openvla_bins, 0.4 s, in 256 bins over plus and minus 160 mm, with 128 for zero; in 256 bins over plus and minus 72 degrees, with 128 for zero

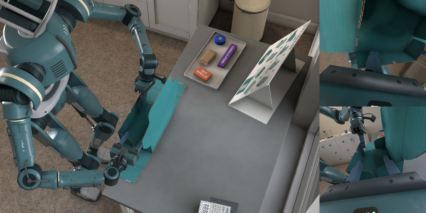R -105 131 1683, 40 -67 62, 92 31 -25, 62. L -76 -25 1811, -14 79 60, -43 50 -76, 0. Base. Camera 2322, -5 -56 -83

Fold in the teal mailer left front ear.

128 128 128 128 128 128 144 162 73 119 113 127 120 0 128 128 128
